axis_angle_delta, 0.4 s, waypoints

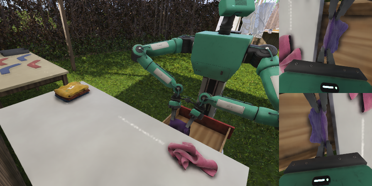R 455 -87 820, 40 19 -90, 91 -1 41, 8. L 461 25 822, 41 -19 -89, -91 0 -42, 9. Base. Camera 1222 220 1461, -68 -54 -49, -64 77 3

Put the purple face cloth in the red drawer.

right position: 0.4 0.1 -1.7; rotation: 0.05 -0.99 0.12 4.2; gripper: 0.5
left position: 0.4 0.0 -1.6; rotation: 0.06 -1.00 -0.01 4.2; gripper: 0.5
base: 0.0 0.0 0.0
